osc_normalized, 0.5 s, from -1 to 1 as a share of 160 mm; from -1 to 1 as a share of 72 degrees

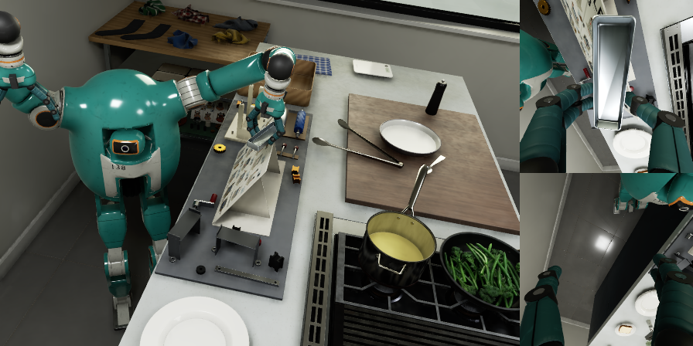R 277 -265 406, 0 0 -100, 0 100 0, 126, tips 0 -75 146, 12 74 147, -12 74 147. L 376 367 331, -10 -7 -99, 80 59 -12, 39, tips 0 32 145, 12 -24 146, -12 -23 146. Base. Camera 1406 -87 1078, -72 32 -62, 33 94 10

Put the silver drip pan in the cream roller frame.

[0.000, 0.000, 0.000, 0.000, 0.000, 0.000, -1.00, 0.000, 0.000, 0.000, 0.000, 0.000, 0.000, 0.000, 0.000, 0.000, -0.114, -0.613, -0.101, -0.001, 0.008, -0.290, 0.61, 0.000, 0.000, 0.000, 0.000, 0.000, 0.000, 0.000, 0.000, 0.000, 0.000, 0.000, 0.000]
